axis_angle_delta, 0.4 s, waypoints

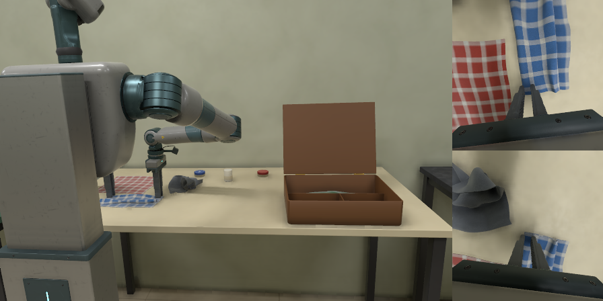R 535 -37 15, 0 1 -100, -100 0 0, 17. L 534 186 14, 0 -1 -100, -100 -1 0, 17. Base. Camera -842 -544 535, 96 14 -23, 13 -99 -4

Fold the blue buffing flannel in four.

right position: -0.4 0.0 -0.1; gripper: 0.8
left position: -0.6 0.0 -0.3; rotation: 0.00 -1.00 -0.10 0.3; gripper: 0.8
base: 0.0 0.0 0.0
